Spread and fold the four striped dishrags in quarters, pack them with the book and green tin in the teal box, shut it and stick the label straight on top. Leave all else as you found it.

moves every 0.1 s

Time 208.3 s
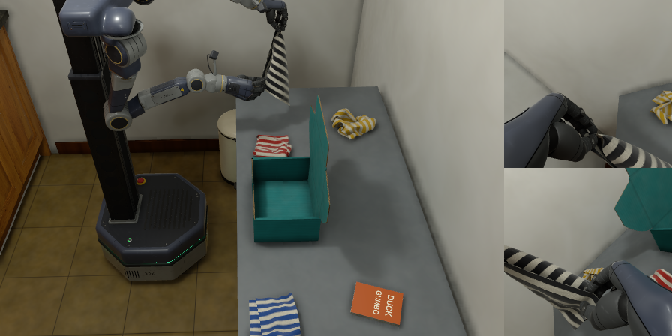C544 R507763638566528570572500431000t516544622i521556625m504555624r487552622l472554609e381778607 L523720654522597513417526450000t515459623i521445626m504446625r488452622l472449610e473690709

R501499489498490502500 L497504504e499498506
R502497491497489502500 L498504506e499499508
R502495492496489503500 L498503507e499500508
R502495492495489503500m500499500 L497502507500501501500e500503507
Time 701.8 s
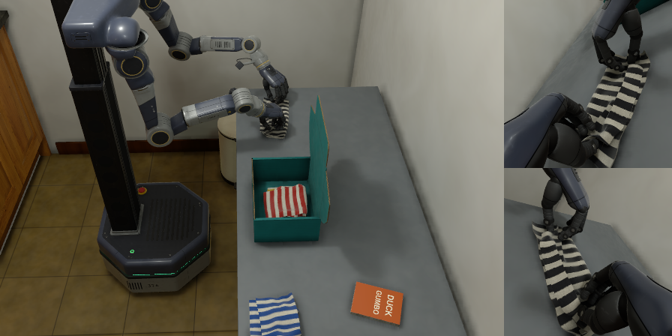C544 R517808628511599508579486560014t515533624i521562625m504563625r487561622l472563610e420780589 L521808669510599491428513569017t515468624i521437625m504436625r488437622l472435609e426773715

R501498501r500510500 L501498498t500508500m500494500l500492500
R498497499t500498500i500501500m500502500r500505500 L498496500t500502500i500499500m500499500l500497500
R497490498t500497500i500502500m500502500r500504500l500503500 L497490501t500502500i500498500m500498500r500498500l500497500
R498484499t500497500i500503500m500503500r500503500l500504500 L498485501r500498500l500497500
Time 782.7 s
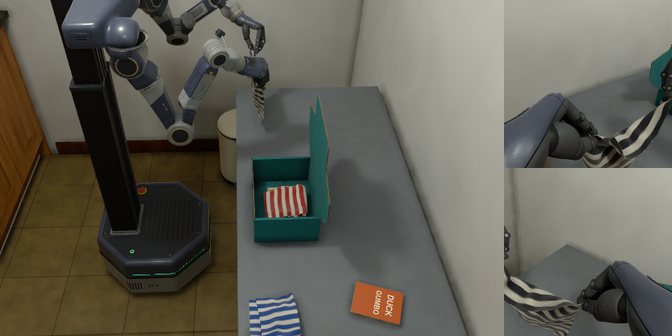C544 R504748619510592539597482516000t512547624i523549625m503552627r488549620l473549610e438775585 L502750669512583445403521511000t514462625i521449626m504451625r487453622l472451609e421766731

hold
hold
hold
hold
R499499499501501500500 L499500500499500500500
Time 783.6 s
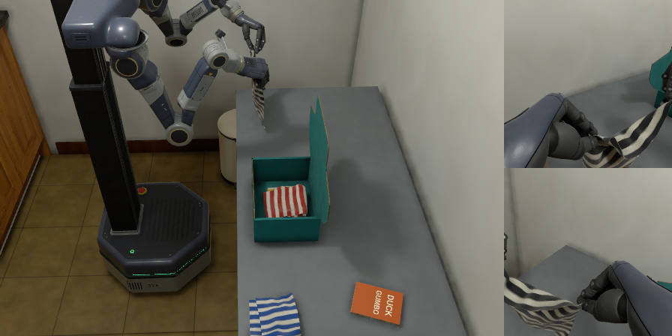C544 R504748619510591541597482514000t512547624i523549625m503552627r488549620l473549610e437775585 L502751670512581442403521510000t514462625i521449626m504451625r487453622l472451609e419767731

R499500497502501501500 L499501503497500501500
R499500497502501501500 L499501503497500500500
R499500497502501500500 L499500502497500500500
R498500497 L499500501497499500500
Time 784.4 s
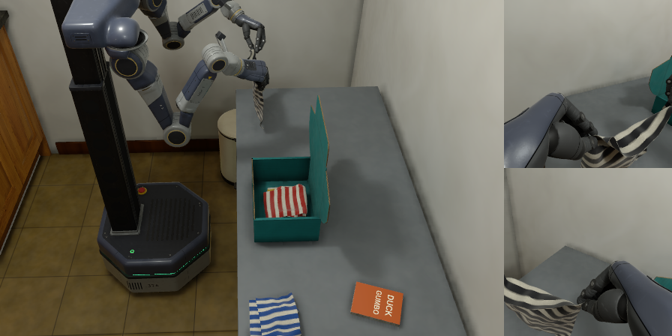C544 R503749618510589544598483512000t512547624i523549625m503552627r488549620l473549610e436776584 L502751671511577437403521508000t514461625i521449626m504451625r487453622l472451609e416769729

hold
hold
hold
hold
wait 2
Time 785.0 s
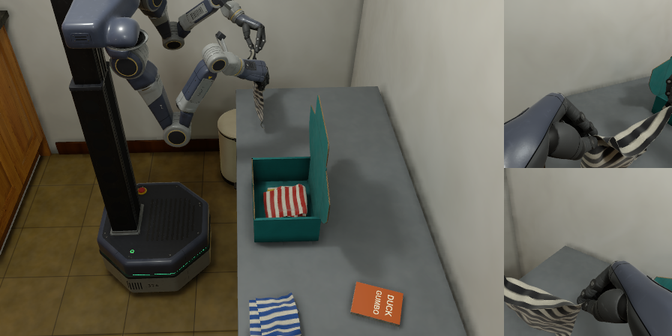C544 R504749618510589544598483512000t512547624i523549625m503552627r488549620l473549610e436776584 L502751671511577437403521508000t514461625i521449626m504451625r487453622l472451609e416769729

R498500501 L498500501499500500500
R497500503 L497500504498500500500
R496499506 L496500507496501501500
R495499509 L495500510495501501500
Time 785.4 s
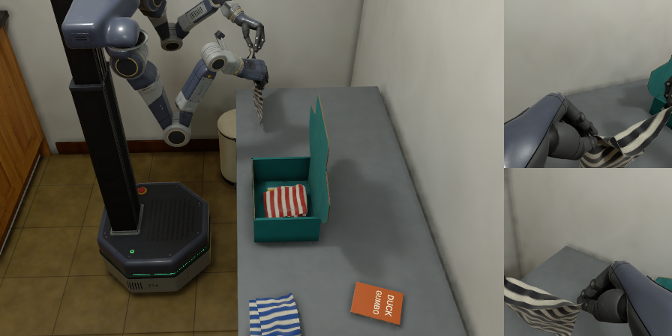C544 R503749620510589544598483512000t512547624i523549625m503552627r488549620l473549610e435776585 L501751674510574434402521508000t514461625i521449626m504451625r487453622l472451609e414770728

R494500511 L495500512494501500500e488503497
R494500511 L494500513493501500500
R494499512 L494501514492501500500
R494500512 L494501514493501501500
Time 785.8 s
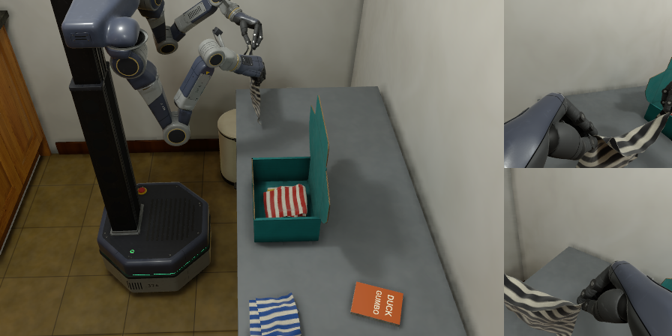C544 R500749625510589544598483512000t512547624i523549625m503552627r488549620l473549610e434776586 L499751679509566426403521507000t514461625i521449626m504451625r487453622l472451609e409772725

R494500512 L494500513493501501500
R494500512 L494500513493501500500
R494499512 L494501514493501500500
R494499511 L494500514492501501500
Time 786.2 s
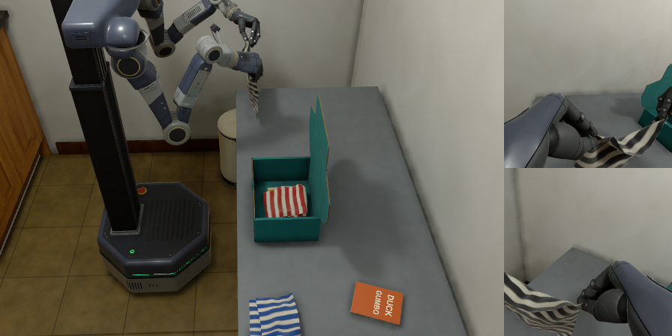C544 R498749631510589544598483512000t512547624i523549625m503552627r488549620l473549610e434776587 L497751686507558419402521506000t514461625i521449626m504451625r487453622l472451609e406774722

R494499512 L494500514492501501500
R494500512 L494501513493501500500
R494500512 L494501513493501500500
R494500511 L494500513493502501500
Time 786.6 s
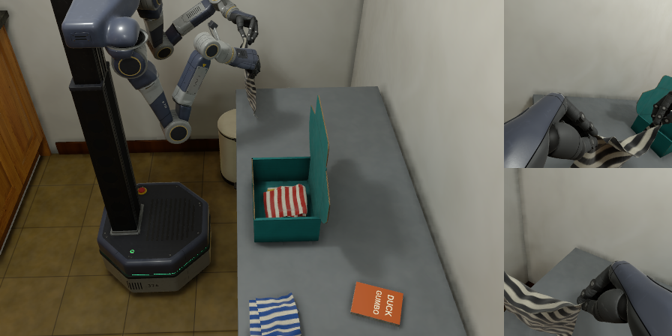C544 R496749636510589544598483512000t512547624i523549625m503552627r488549620l473549610e434776589 L495752692506548412402521505000t514461625i521449626m504451625r487453622l472451609e404775720

R494500510 L494500512494501501500
R495500509 L495500510495501500500
R496499506 L496500507496501500500
R497499504 L498500504497500500500
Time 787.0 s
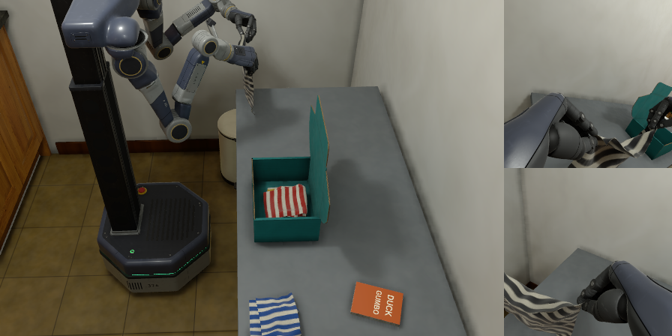C544 R494749640510589544598483512000t512547624i523549625m503552627r488549620l473549610e434776590 L493752696504541409402521505000t514461625i521449626m504451625r487453622l472451609e403775719

R498499502 L498500501
hold
L499499499
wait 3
R499500498 L499499498
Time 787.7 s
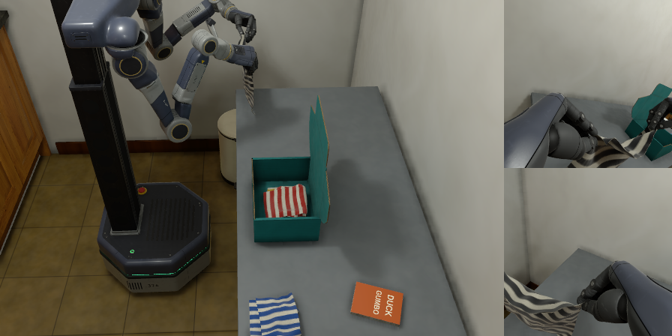C544 R494749641510589544598483512000t512547624i523549625m503552627r488549620l473549610e434776590 L493752696504540409402521504000t514461625i521449626m504451625r487453622l472451609e403775719

hold
R499500498
hold
hold
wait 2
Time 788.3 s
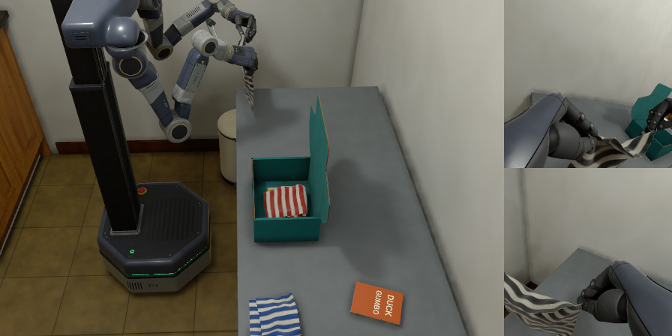C544 R494749640510589544598483512000t512547624i523549625m503552627r488549620l473549610e433776590 L493752696504540409402521505000t514461625i521449626m504451625r487453622l472451609e403775719

R499502499 L499502499
R499505499 L499505499e498500501
R499508499 L499507500499500500500
R499510499 L499509501
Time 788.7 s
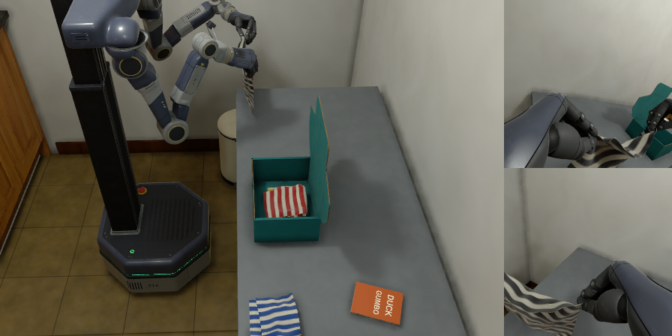C544 R494752640510589544598483512000t512547624i523549625m503552627r488549620l473549610e431777589 L493754696504539408402521504000t514461625i521449626m504451625r487453622l472451609e402775719

R500512499 L500513501
R501514499 L501514501500501500500
R503514499500500499500 L502515500
R504514499 L504515499
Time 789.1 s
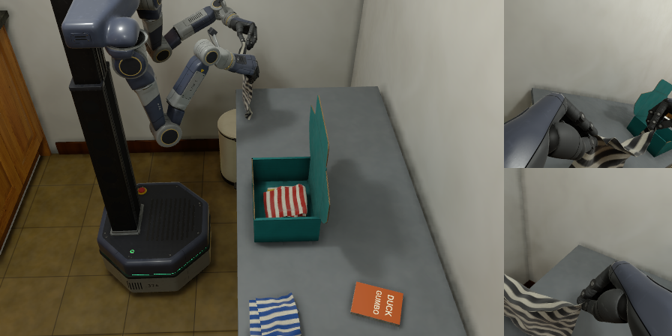C544 R496758640511589544598482512000t512547624i523549625m503552627r488549620l473549610e425779587 L494761697504539408402521505000t514461625i521449626m504451625r487453622l472451609e402776716

R508514499 L508514499
R512513499500500500500 L512513500
R515513500 L515512500
R516512500 L516512500
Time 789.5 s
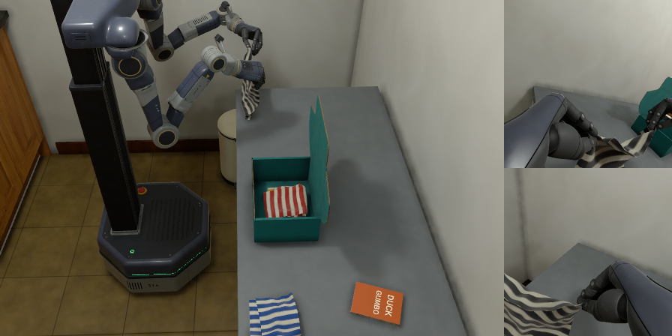C544 R502765640510589544598482513000t512547624i523549625m503552627r488549620l473549610e423780587 L500767697503539408402521505000t514461625i521449626m504451625r487453622l472451609e404776718

R515511500 L515511500
R514511499 L514511499
R514511499 L514511499
R515511499 L514511500
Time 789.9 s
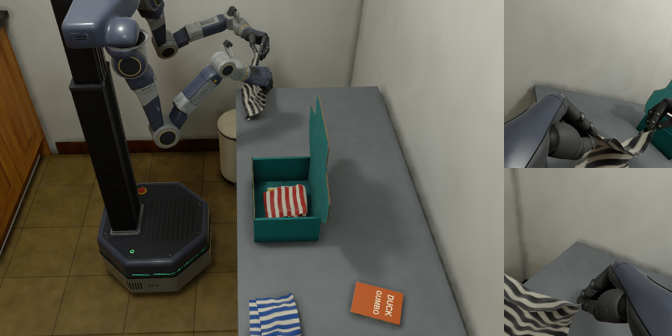C544 R509770641510589544598482513000t512547624i523549625m503552627r488549620l473549610e424779587 L507772697503539408402521505000t514461625i521449626m504451625r487453622l472451609e408774721

R515510500 L515510500e509494509
R515510500 L515510500
R515510499 L515510500
R514510499 L515510499
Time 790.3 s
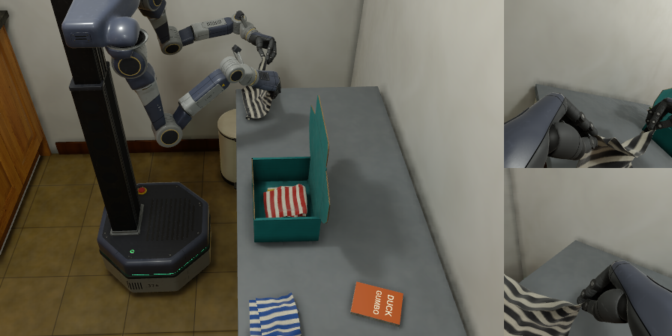C544 R516775641510589544598482513000t512547624i523549625m503552627r488549620l473549610e426779587 L514777697503539408402521505000t514461625i521449626m504451625r487453622l472451609e413772724

R514510500 L515510499
R515510500 L514510500
R515510500 L514510500
R514510499 L515510500
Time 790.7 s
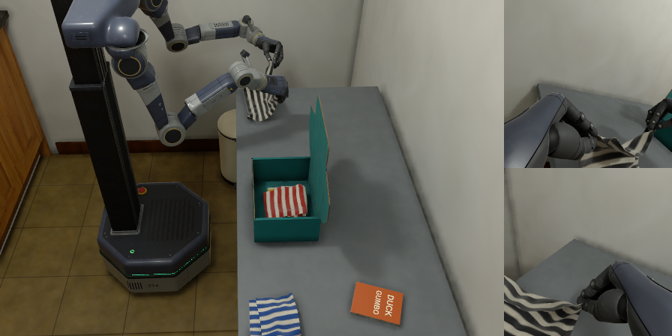C544 R523780641510589544598483513000t512547624i523549625m503552627r488549620l473549610e429778587 L521782697503539408402521505000t514461625i521449626m504451625r487453622l472451609e419770726

R513509499 L514509499
R512508500 L512508499
R510507500 L510507500
R508505499 L508505500
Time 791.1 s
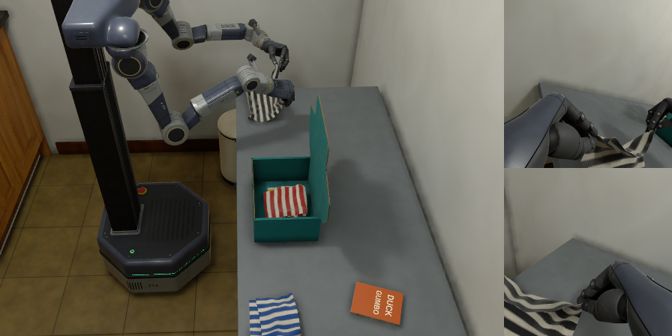C544 R528784641510589544598482513000t512547624i523549625m503552627r488549620l473549610e432777588 L527786697503539408402521505000t514461625i521449626m504451625r487453622l472451609e426767726

R506503499 L506503499
R504503499 L504502499
L501501499
hold
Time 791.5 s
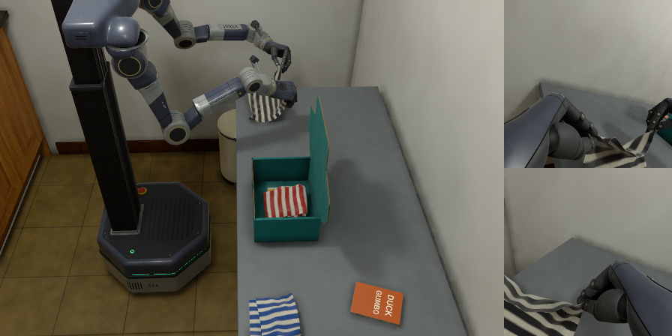C544 R530785641511589544598482513000t512547624i523549625m503552627r488549620l473549610e433776588 L529787697503539408402521505000t514461625i521449626m504451625r487453622l472451609e428766726

hold
hold
hold
R499496499 L499495500
R499491499 L499491500
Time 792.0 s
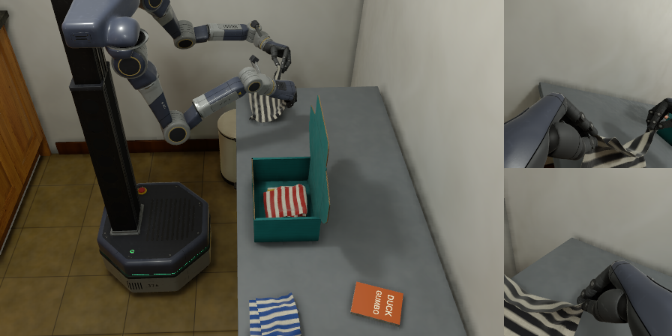C544 R530784641511589544598482512000t512547624i523549625m503552627r488549620l473549610e433776588 L529787697503539408402521505000t514461625i521449626m504451625r487453622l472451609e428766726

R500486499 L499486499
R500483499 L499483499e498497506
R500481499 L500480500500499500500
R500480500 L500479500
